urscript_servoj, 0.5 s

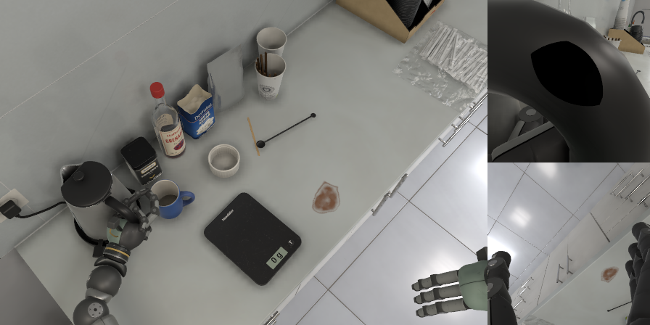R joints 156 6 -127 86 -73 67 68, 482 -55 329, 0 0 -100, 0 100 0, 126, tips 0 -75 145, 23 74 147, 0 74 147, -23 74 147. L joints 43 48 4 44 -49 19 115, 774 593 133, 96 -28 1, -28 -96 -1, 0, tips 0 14 139, 23 39 43, 0 6 145, -23 40 37. Torso joints 622. Camera 322 335 1160, 47 1 -89, 1 -100 0
servoj([2.7223, 0.0986, -2.2224, 1.5045, -1.2747, 1.1640, 1.1802]) # right
rq_move(0) # right
set_thumb([0.000, -0.075, 0.145]) # right
set_index([0.023, 0.074, 0.147]) # right
set_middle([0.000, 0.074, 0.147]) # right
set_ring([-0.023, 0.074, 0.147]) # right
servoj([0.7532, 0.8356, 0.0632, 0.7678, -0.8506, 0.3292, 2.0144]) # left
rq_move(255) # left
set_thumb([0.000, 0.014, 0.139]) # left
set_index([0.023, 0.039, 0.043]) # left
set_middle([0.000, 0.006, 0.145]) # left
set_ring([-0.023, 0.040, 0.037]) # left
set_torso([0.622])

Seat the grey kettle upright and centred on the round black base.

servoj([2.7228, 0.0970, -2.2244, 1.5022, -1.2749, 1.1659, 1.1781]) # right
servoj([0.7630, 0.8396, 0.0484, 0.7589, -0.8637, 0.3178, 2.0218]) # left
rq_move(171) # left
set_thumb([0.000, 0.068, 0.138]) # left
set_index([0.023, 0.046, 0.064]) # left
set_middle([0.000, 0.004, 0.140]) # left
set_ring([-0.023, 0.049, 0.059]) # left
